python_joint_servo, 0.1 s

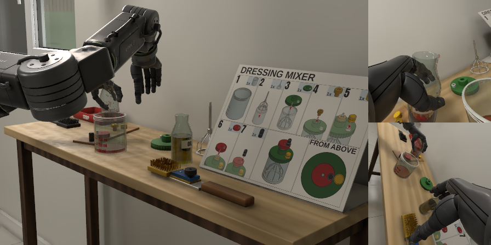R joints 47 84 -28 115 106 -69 -16, 447 -321 211, 6 6 -100, 70 70 9, 81, tips 13 -10 103, 18 89 104, 3 90 105, -11 90 102, -24 88 86. L joints 41 26 -39 108 28 -52 47, 600 24 132, 34 -53 -78, -88 12 -46, 37, tips 16 -9 104, 18 -57 105, 4 -60 106, -11 -63 102, -23 -60 91. Torso joints 684. Base. Camera -256 -1255 394, 65 73 -21, 74 -67 1
right.servo_j([0.822, 1.474, -0.489, 2.001, 1.851, -1.196, -0.288])
right.gripper.move(0.081)
right.move_thumb(0.013, -0.010, 0.103)
right.move_index(0.018, 0.089, 0.104)
right.move_middle(0.003, 0.090, 0.105)
right.move_ring(-0.011, 0.090, 0.102)
right.move_little(-0.024, 0.088, 0.086)
left.servo_j([0.714, 0.460, -0.686, 1.880, 0.488, -0.912, 0.828])
left.gripper.move(0.037)
left.move_thumb(0.016, -0.009, 0.104)
left.move_index(0.018, -0.057, 0.105)
left.move_middle(0.004, -0.060, 0.106)
left.move_ring(-0.011, -0.063, 0.102)
left.move_little(-0.023, -0.060, 0.091)
torso.move(0.684)
base.move(0.000, 0.000, 0.000)

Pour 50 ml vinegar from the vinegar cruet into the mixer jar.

right.servo_j([0.821, 1.475, -0.489, 2.002, 1.851, -1.196, -0.287])
left.servo_j([0.670, 0.632, -0.581, 1.956, 0.729, -0.894, 0.819])
left.gripper.move(0.022)
left.move_thumb(0.017, -0.052, 0.089)
left.move_index(0.017, -0.033, 0.097)
left.move_middle(0.004, -0.046, 0.100)
left.move_ring(-0.010, -0.058, 0.101)
left.move_little(-0.023, -0.058, 0.091)
base.move(0.000, 0.000, -0.001)
